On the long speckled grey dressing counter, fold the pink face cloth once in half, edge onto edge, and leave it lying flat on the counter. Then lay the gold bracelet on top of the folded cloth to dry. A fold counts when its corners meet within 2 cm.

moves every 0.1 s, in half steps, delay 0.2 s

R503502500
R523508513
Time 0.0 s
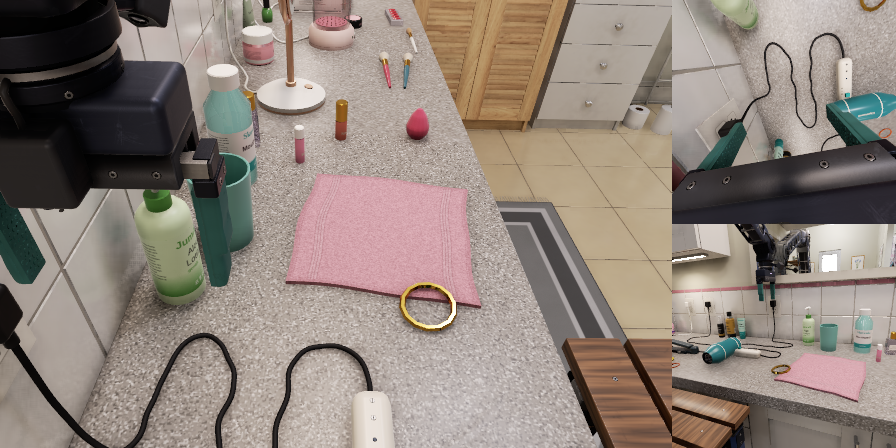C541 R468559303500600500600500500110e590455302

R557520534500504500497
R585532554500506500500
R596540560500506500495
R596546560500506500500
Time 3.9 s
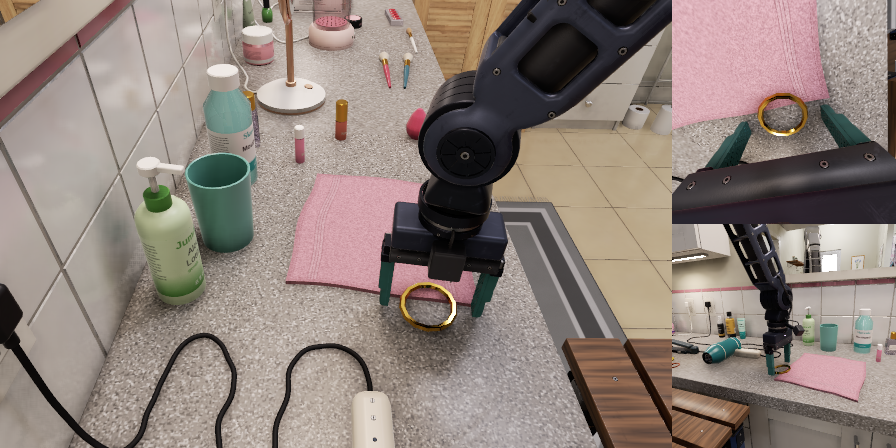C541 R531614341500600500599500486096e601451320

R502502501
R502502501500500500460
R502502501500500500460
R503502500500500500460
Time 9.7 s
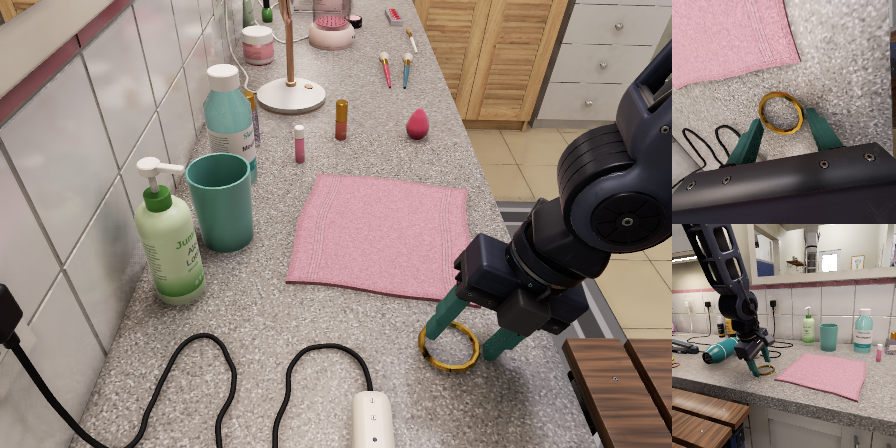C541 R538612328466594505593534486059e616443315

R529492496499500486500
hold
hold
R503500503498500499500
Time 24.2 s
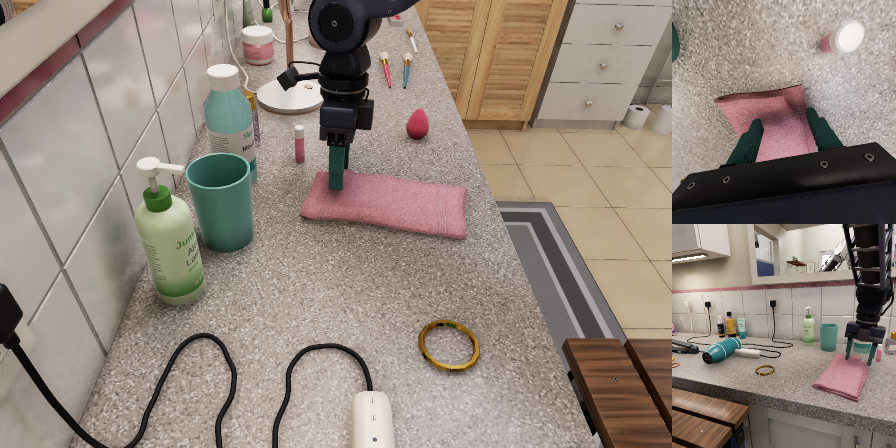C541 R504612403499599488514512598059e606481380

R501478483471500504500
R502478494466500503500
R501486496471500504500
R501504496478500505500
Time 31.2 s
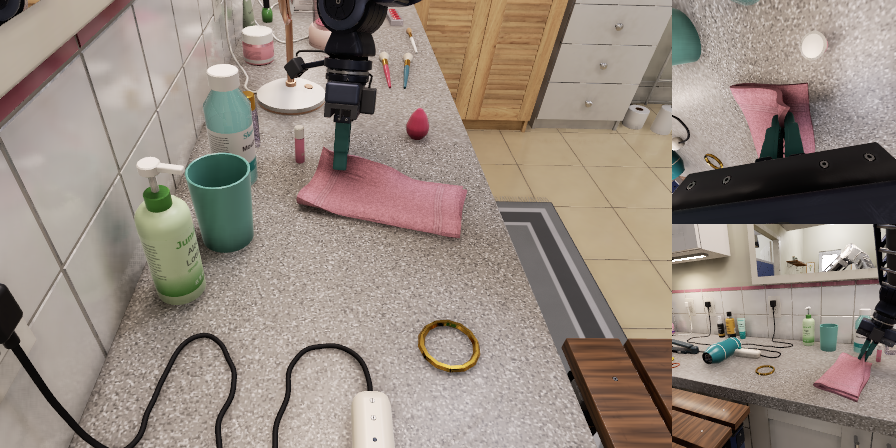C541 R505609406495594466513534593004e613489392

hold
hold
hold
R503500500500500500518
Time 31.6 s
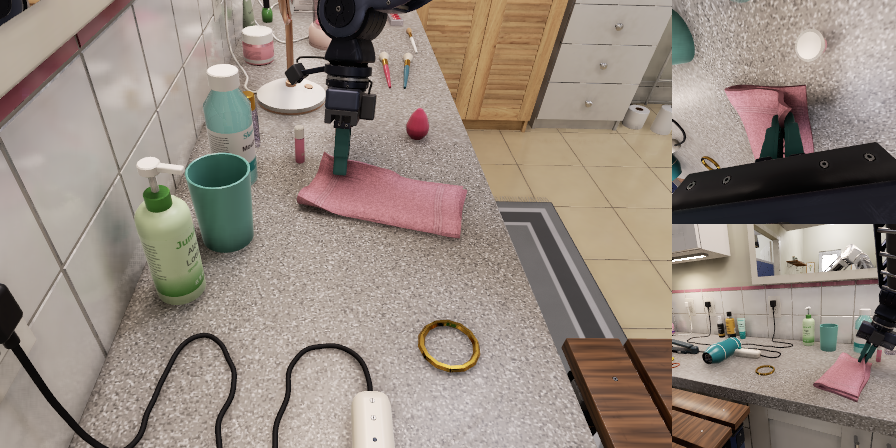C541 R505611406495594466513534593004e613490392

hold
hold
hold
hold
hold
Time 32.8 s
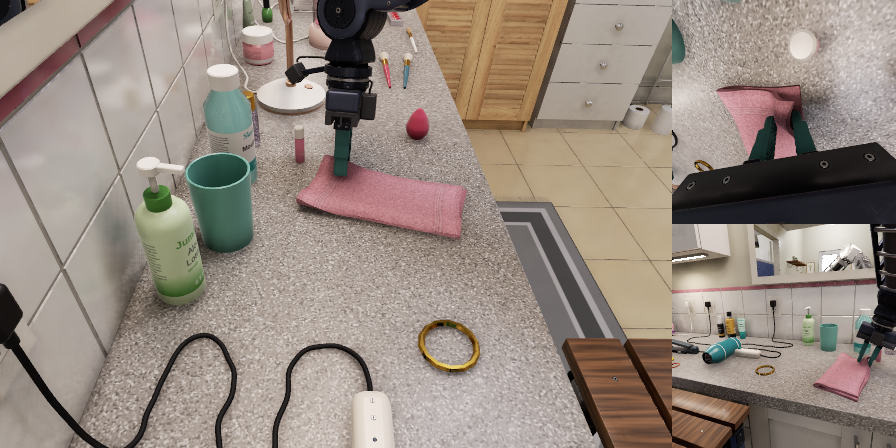C541 R505611409497597476514524596022e610485387

R505460517528500497528
R503438497518500497500
R503430477511500499540
R518434455506500499540
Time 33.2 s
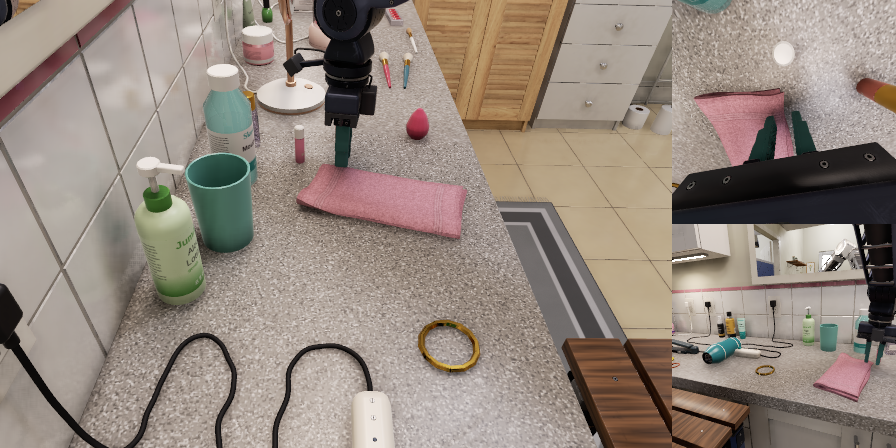C541 R506607414499600497514503599022e607477377

R536448437503500500540
R555468426500500500538e526458462
R562482430
R546494453
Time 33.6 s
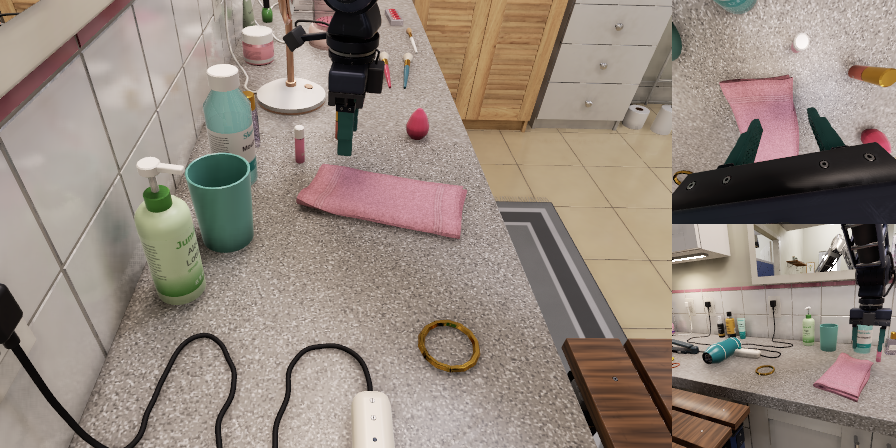C541 R510596406500600500514500599062e613466368

R525498476
R507502495498500499500
hold
hold
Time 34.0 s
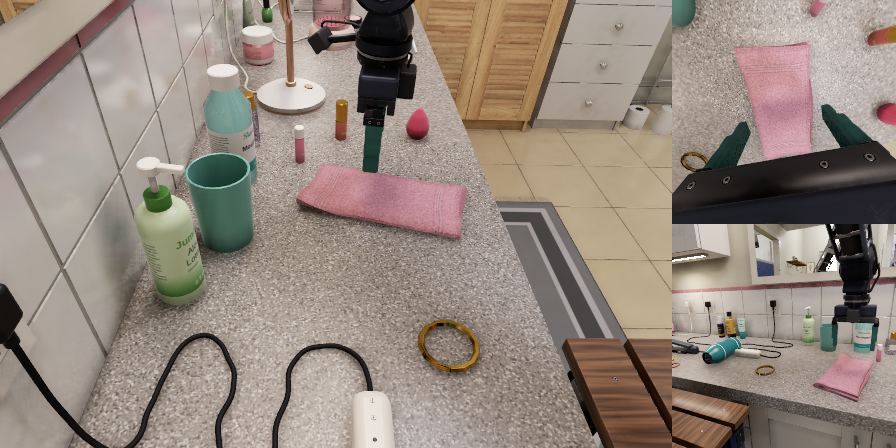C541 R517594398500600500515500599098e617462365

hold
hold
R513500459
R524500419500500500497
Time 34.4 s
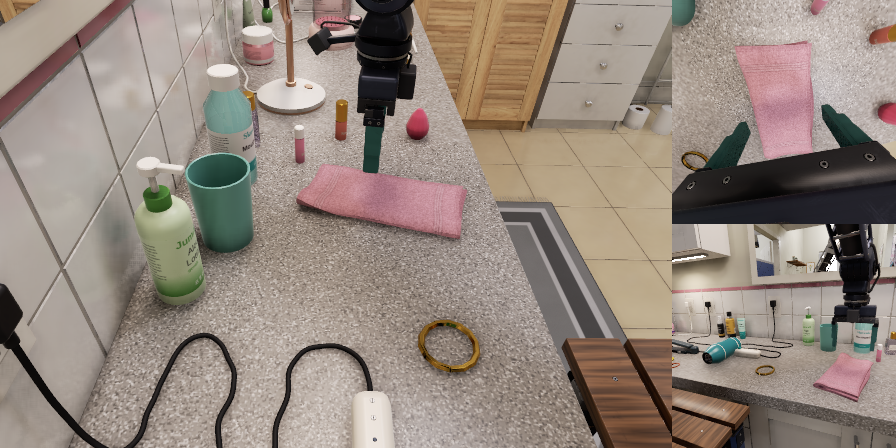C541 R516594398500600500515500599098e617462365

R531500389
R534500388
R535500387
R534500386
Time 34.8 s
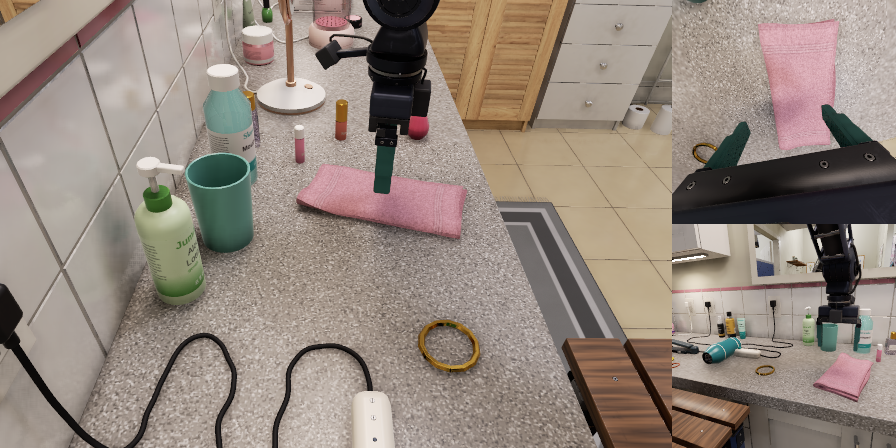C541 R521594382500600500515500599098e619456356

R534504388
R533506390
R534514391
R532522394
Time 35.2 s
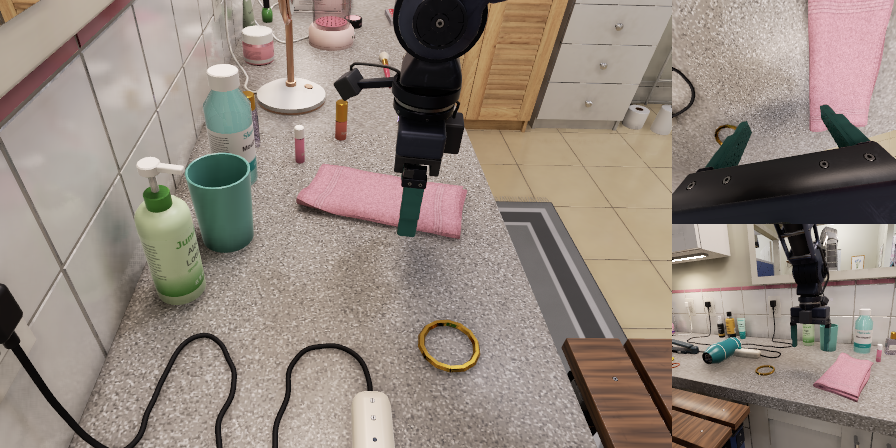C541 R526595361500600500514500599095e621450346

R531532396500500500503
R529538398
R531544399
R529544407
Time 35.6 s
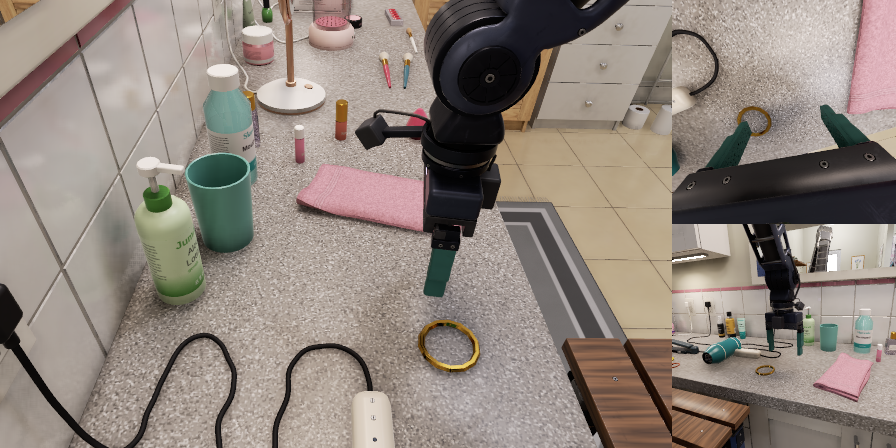C541 R532600342500600500515500599095e619448338

R521530437
hold
R504504495
hold
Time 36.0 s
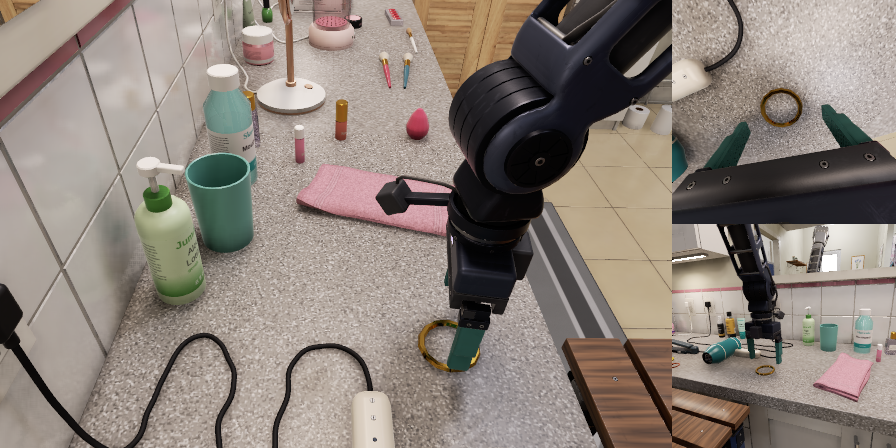C541 R535605329500600501515499599098e616447333

hold
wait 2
R501528498
R501552498
R501560498
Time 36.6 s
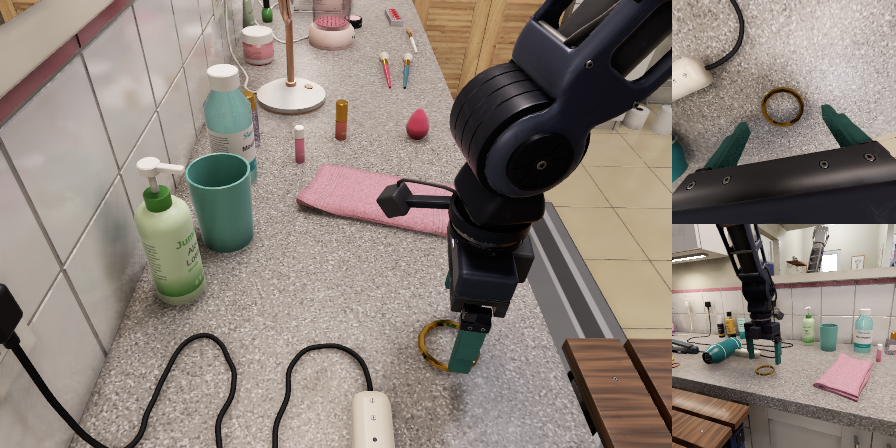C541 R535606329500600500515500599098e615448334

R503542500
R503522500
hold
hold
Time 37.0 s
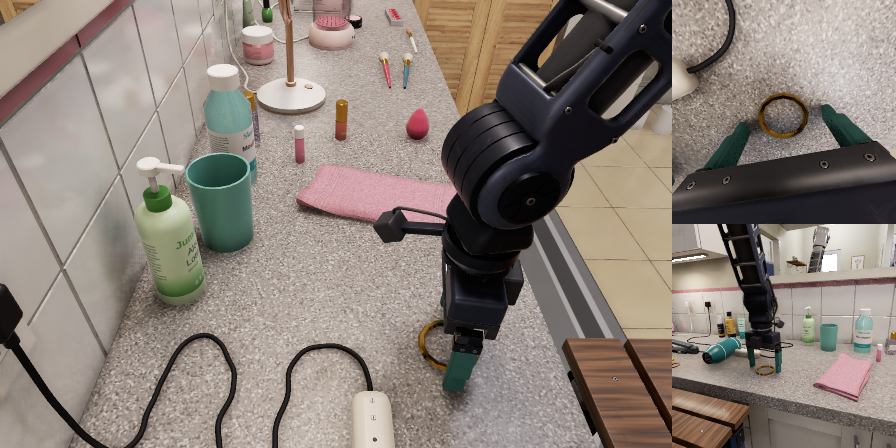C541 R535615329500600500515500599098e608452336

R503500500500500500496
hold
hold
R502502501499500502496
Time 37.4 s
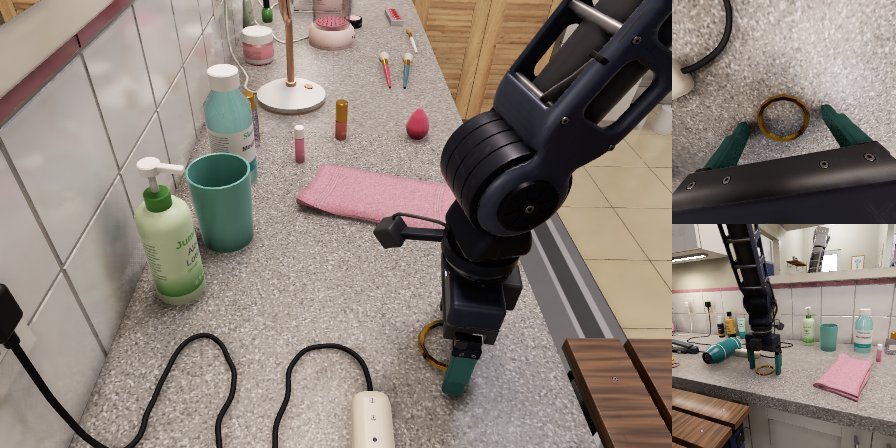C541 R535615329500600500515500599094e608452336

hold
R502502501500500500496
R501500498
R501500498500500500496
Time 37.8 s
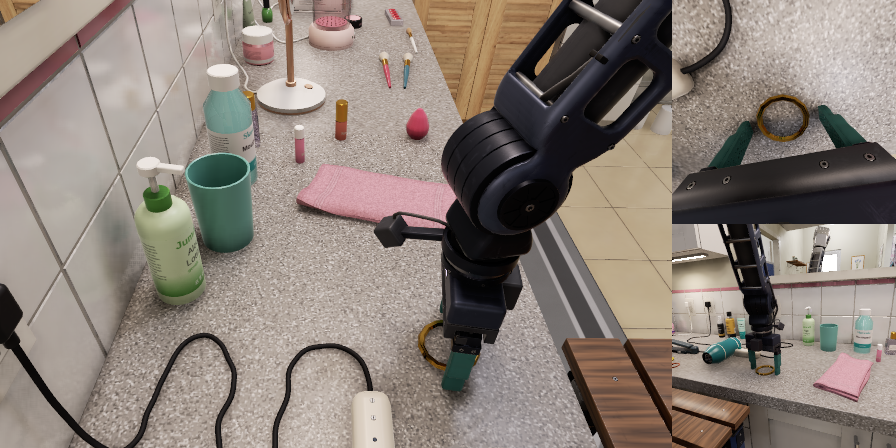C541 R535615329500600500515500599086e608452336

hold
R503502500500500500496
hold
R503502500500500500496
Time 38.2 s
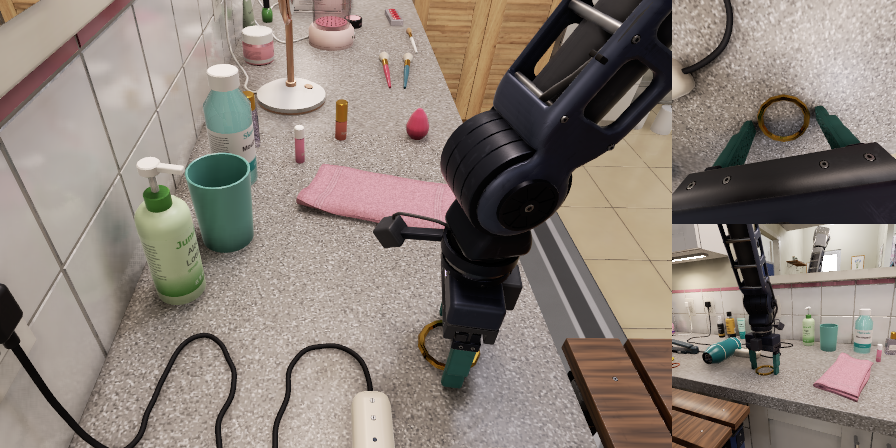C541 R535615329500600500515500599078e608452336

R502500501
R502500501500500500496
hold
R503500500500500500496
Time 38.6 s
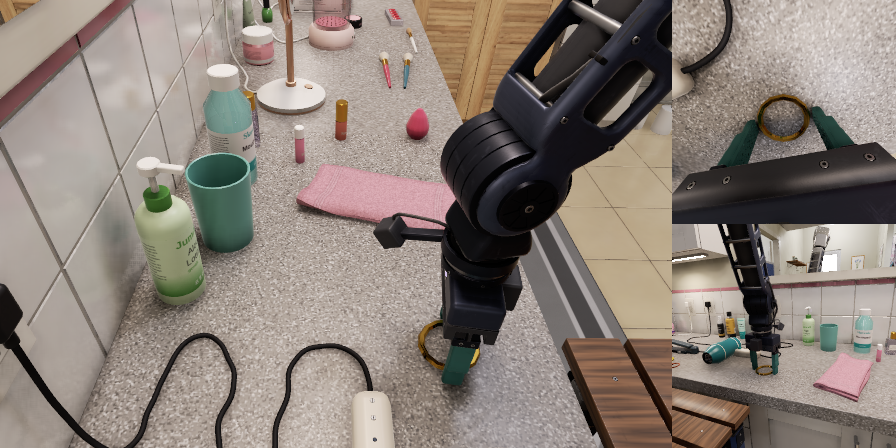C541 R535615329500600500515500599071e608452336

hold
hold
hold
hold
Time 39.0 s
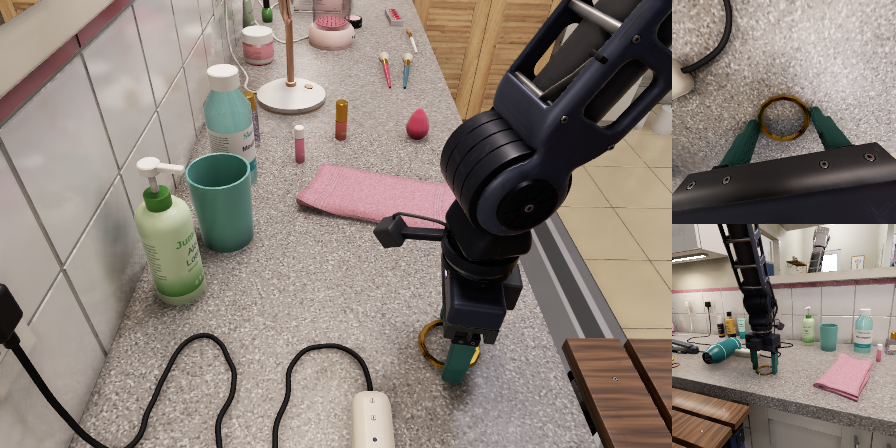C541 R535615329500600500515500599071e608452336

R499474507
R496448517
R491428546
R485434575
R480452600
R476474612
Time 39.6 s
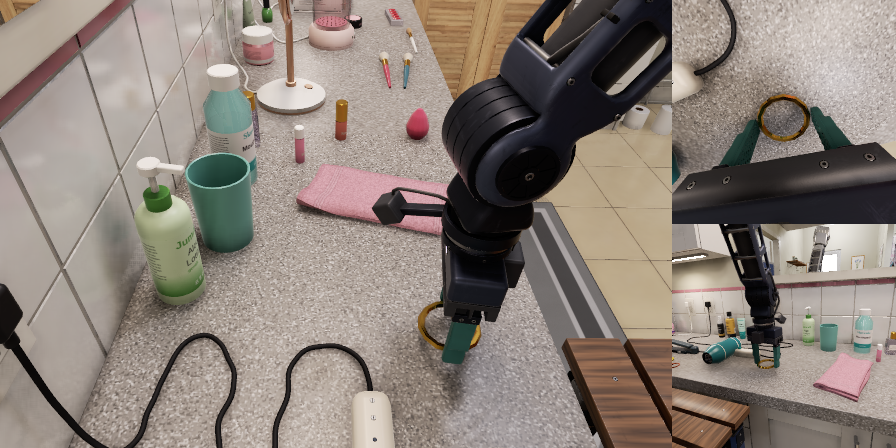C541 R534606334500600500515500599071e617448337

R475492619e486534568
R474500621
R474502621
R474502621
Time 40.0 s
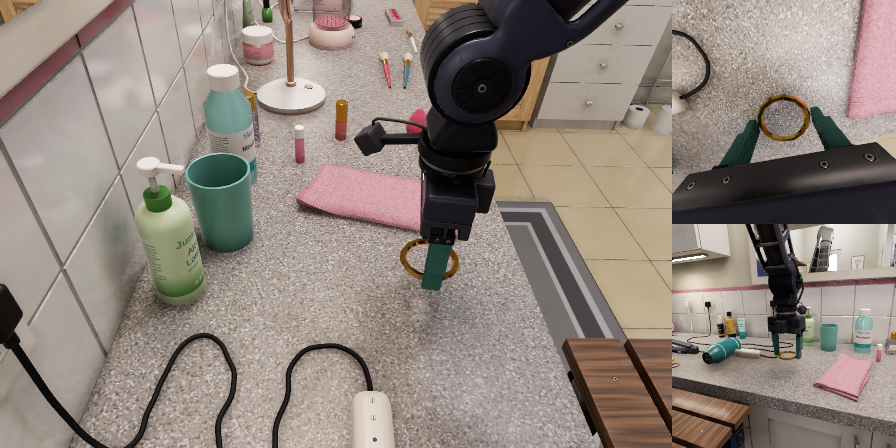C541 R529601354501600500515500599071e619451347

R474500621
R475502619
R476512609
R481524596
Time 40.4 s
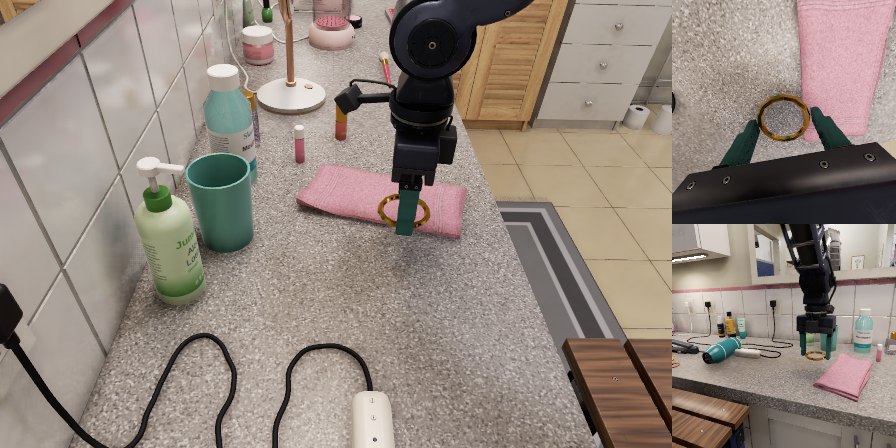C541 R524601376501600500515500599071e617457357

R482542579
R488552565
R491552542
R498538519
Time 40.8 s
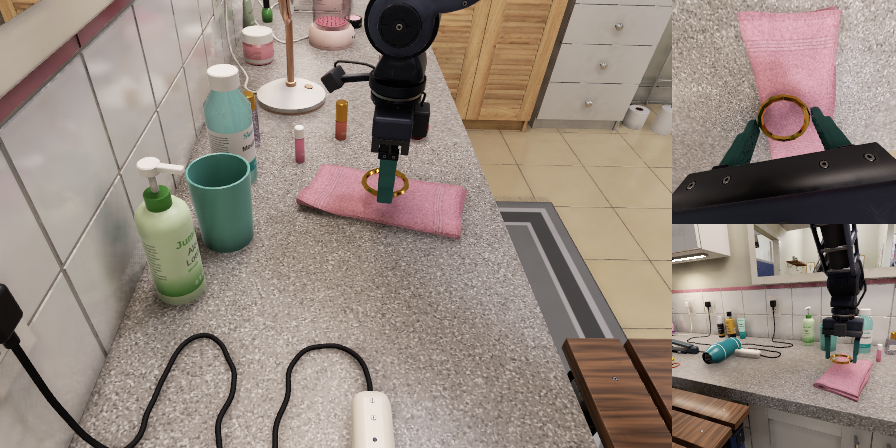C541 R520606393501600500515500599071e614465367

R500522503
hold
hold
hold
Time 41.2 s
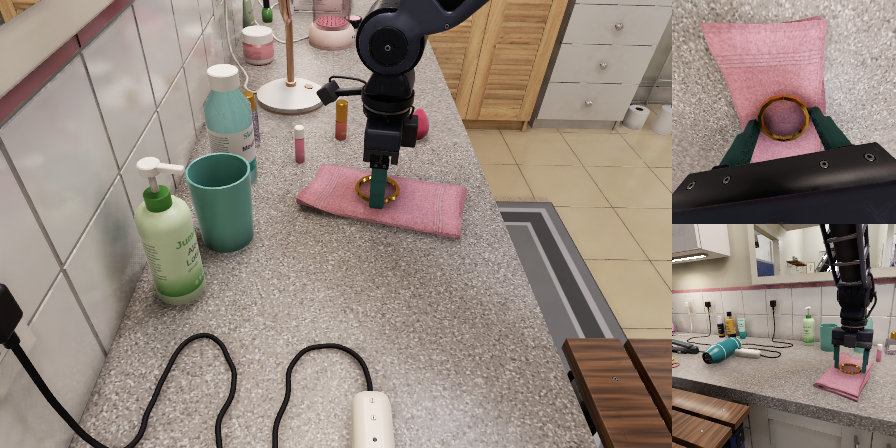C541 R520612397500600500515500599071e611468370

R503500500500500500512
hold
hold
hold
hold
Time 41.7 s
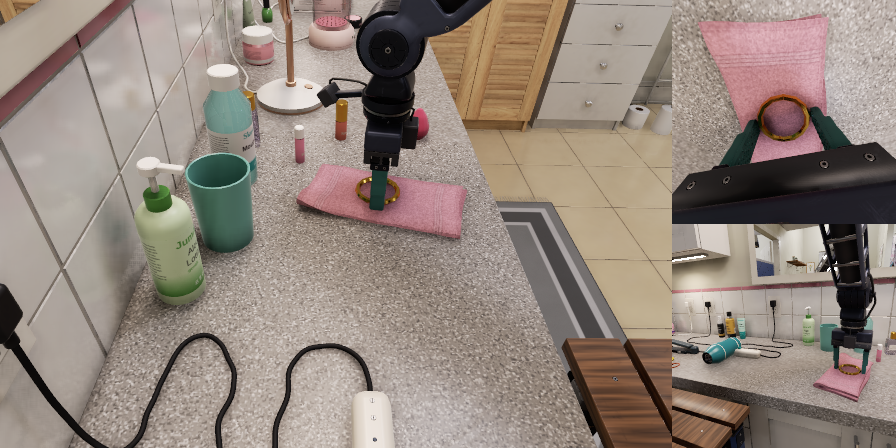C541 R520612397500600500515500599074e611468369

hold
R501498498
R501478498
R503450500499500502510
R510422500
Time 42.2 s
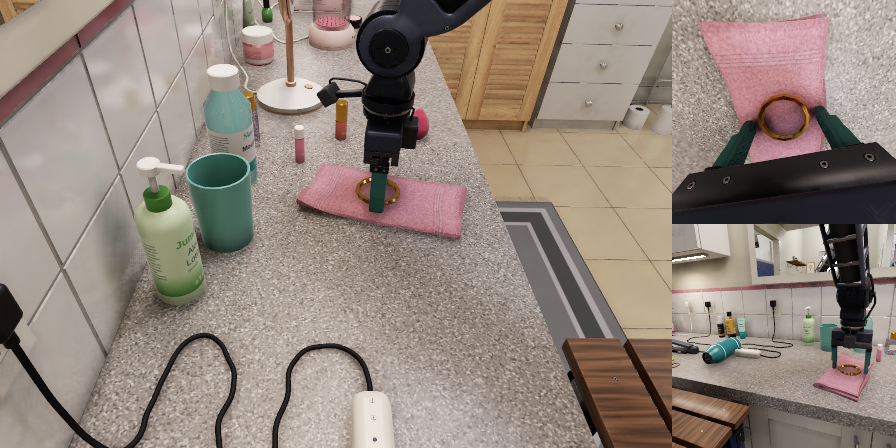C541 R520611397500600500515500599083e612468369

R520408501500500500519
R534400497
R545400493500500500508
R558400493
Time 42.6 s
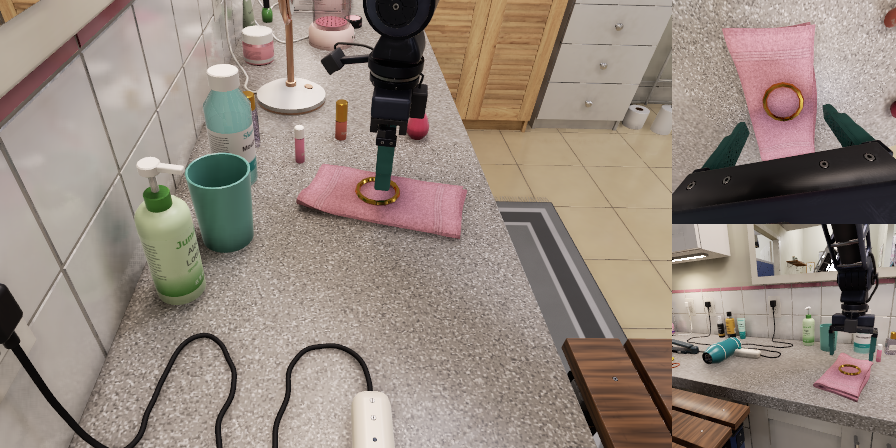C541 R522596396500600500515500599102e619460363

R558408493
R542438496
hold
R506496499
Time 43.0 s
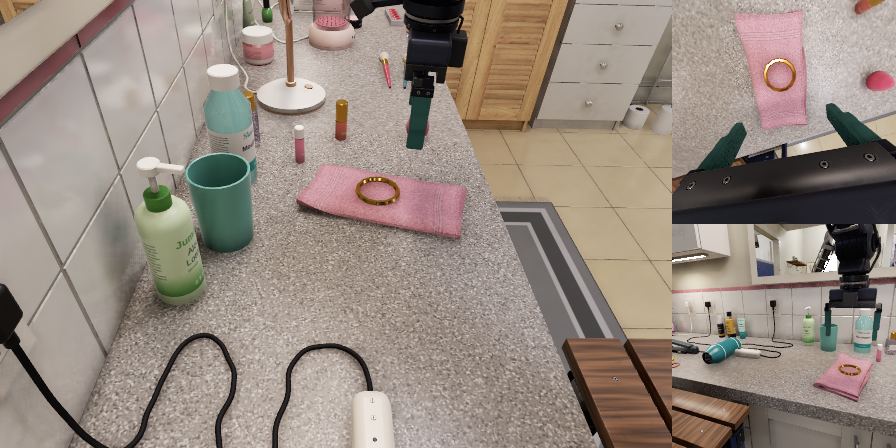C541 R531579395500600500515500599110e631451354

hold
hold
R503502500
hold
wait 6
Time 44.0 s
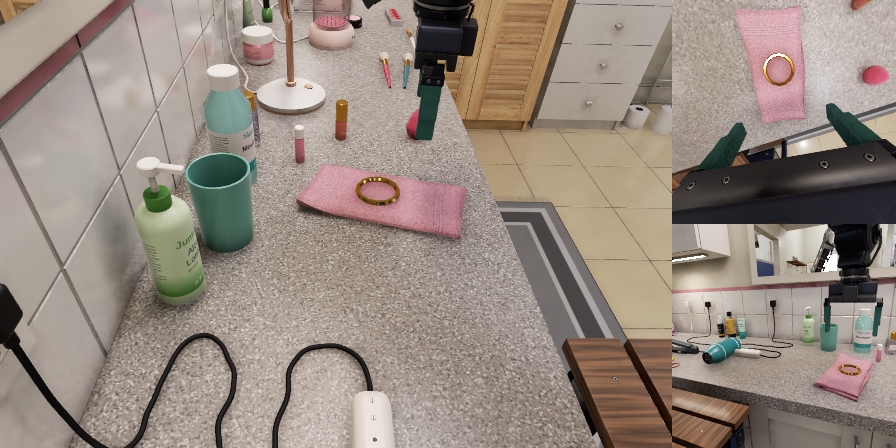C541 R532579395500600500515500599110e632450353

hold
hold
hold
hold
hold
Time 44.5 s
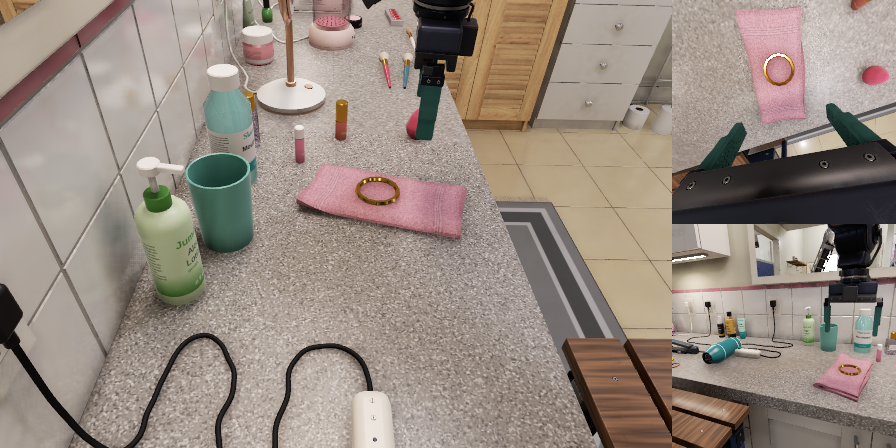C541 R532579395500600500515500599110e632450353

done
